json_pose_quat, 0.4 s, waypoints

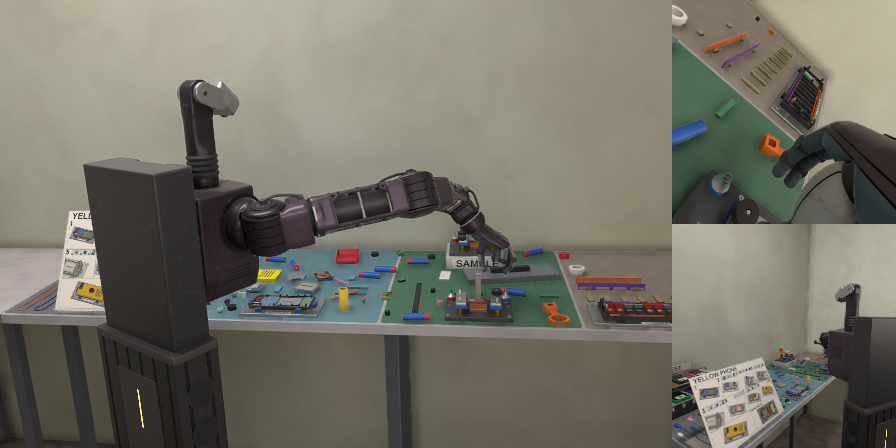R 628 -361 111, 0 0 -100, 45 -89 0, 36, tips 12 14 104, 20 63 105, 5 64 105, -8 34 55, -18 33 50. Base. Camera -807 -1115 669, 72 64 -26, 65 -76 -5
{"arm": {"position": [0.628, -0.361, 0.111], "rotation": [0.002, 0.973, 0.231, 0.000], "gripper": 0.036, "thumb": [0.012, 0.014, 0.104], "index": [0.020, 0.063, 0.105], "middle": [0.005, 0.064, 0.105], "ring": [-0.008, 0.034, 0.055], "little": [-0.018, 0.033, 0.050]}, "base": [0.000, 0.000, 0.000]}

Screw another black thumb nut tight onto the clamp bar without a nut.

{"arm": {"position": [0.651, -0.282, 0.117], "rotation": [0.001, 0.937, 0.348, -0.001], "thumb": [0.012, 0.015, 0.104], "middle": [0.005, 0.063, 0.105], "little": [-0.018, 0.033, 0.049]}}
